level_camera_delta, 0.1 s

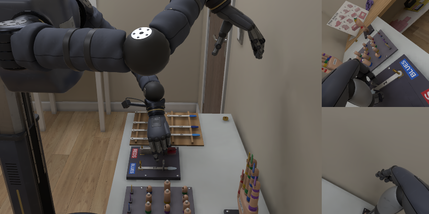R 214 274 889, 0 100 0, 100 0 -6, 96, tips 15 -12 123, 21 106 124, 4 106 125, -13 107 122, -28 104 102. L -11 649 918, 12 99 -9, -1 9 100, 12, tips 15 -27 125, 15 -65 126, 7 -43 74, -9 -41 65, -21 -39 59. Camera 699, 0 45 89, 100 0 0

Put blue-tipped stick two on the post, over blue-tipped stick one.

R500500501500500500500 L490492541500501503496t500496500i500502500m500500500r500500500l499500500
